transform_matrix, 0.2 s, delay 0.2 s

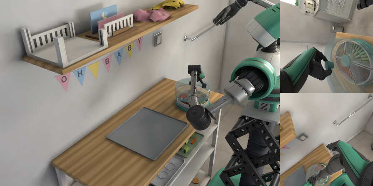R 403 -270 494, 33 73 -60, 66 -63 -41, 96, tips 15 -12 123, 21 106 124, 4 106 125, -13 107 122, -28 104 102. L 415 11 170, 58 -21 -79, 34 94 0, 15, tips 15 -26 124, 16 -67 126, 6 -45 62, -10 -42 56, -22 -42 51. Base. Camera -252 1417 1007, 53 -68 -51, -80 -59 -4
right matrix: 0.676 0.660 0.328 0.403 0.262 -0.632 0.730 -0.270 0.689 -0.407 -0.600 0.494; gripper: 0.096; thumb: 0.015 -0.012 0.123; index: 0.021 0.106 0.124; middle: 0.004 0.106 0.125; ring: -0.013 0.107 0.122; little: -0.028 0.104 0.102
left matrix: -0.741 0.337 0.581 0.415 0.264 0.941 -0.210 0.011 -0.618 -0.002 -0.786 0.170; gripper: 0.015; thumb: 0.015 -0.026 0.124; index: 0.016 -0.067 0.126; middle: 0.006 -0.045 0.062; ring: -0.010 -0.042 0.056; little: -0.022 -0.042 0.051
base: 0.000 0.000 0.000

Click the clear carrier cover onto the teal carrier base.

right matrix: 0.676 0.660 0.328 0.403 0.262 -0.631 0.730 -0.269 0.689 -0.407 -0.599 0.494
left matrix: -0.739 0.341 0.581 0.414 0.264 0.940 -0.216 -0.002 -0.620 -0.006 -0.785 0.146; gripper: 0.000; thumb: 0.021 -0.064 0.107; index: 0.022 -0.028 0.107; middle: 0.006 -0.045 0.063; ring: -0.011 -0.043 0.056
